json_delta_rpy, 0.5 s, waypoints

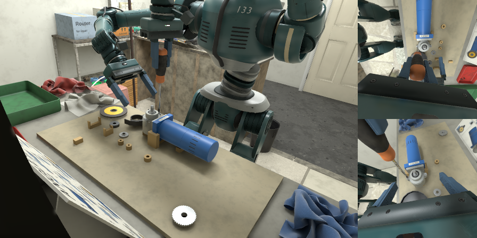R 394 -107 136, -1 77 -64, 100 1 0, 110. L 355 -60 245, 0 0 -100, 97 -25 0, 29. Base. Camera 875 405 438, -71 -52 -47, -62 78 7

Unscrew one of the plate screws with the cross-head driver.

{"right": {"position": {"x": 0.4, "y": 0.1, "z": -0.2}}, "left": {"position": {"x": 0.3, "y": 0.3, "z": 7.6}, "rotation": {"roll": 0.2, "pitch": -0.3, "yaw": -16.4}, "grip": 0.00}, "base": {"forward": 0.0, "left": -0.1, "turn_left": 0.0}}
